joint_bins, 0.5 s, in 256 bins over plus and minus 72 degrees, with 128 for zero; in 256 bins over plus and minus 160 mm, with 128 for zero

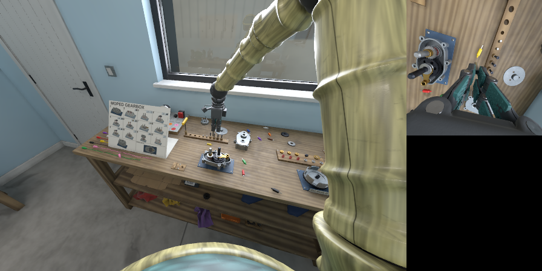R joints 142 5 10 98 -14 -45 128, 780 -170 153, 2 0 -100, 92 -38 2, 8. Torso joints 617. Base. Camera 136 -12 618, 78 -10 -62, -13 -99 0

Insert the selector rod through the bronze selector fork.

145 132 122 158 125 141 127 0 129 128 128 128
